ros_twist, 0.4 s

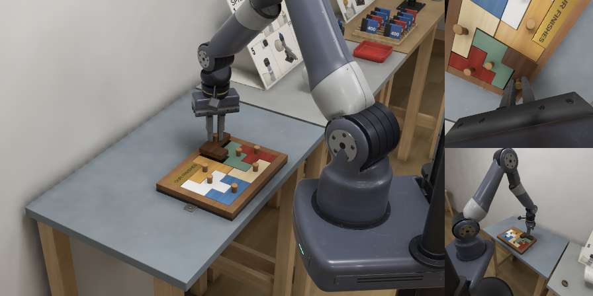R 324 -337 62, 0 0 -100, 98 19 0, 14. Base. Camera 409 981 887, -7 -83 -55, -100 7 1

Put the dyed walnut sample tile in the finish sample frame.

twist: {linear: {x: -0.002, y: -0.001, z: -0.006}, angular: {x: 0.00, y: 0.00, z: 0.00}}
gripper: {position: 0.000}
cmd_vel: {linear: {x: 0.000, y: 0.000}, angular: {z: 0.000}}
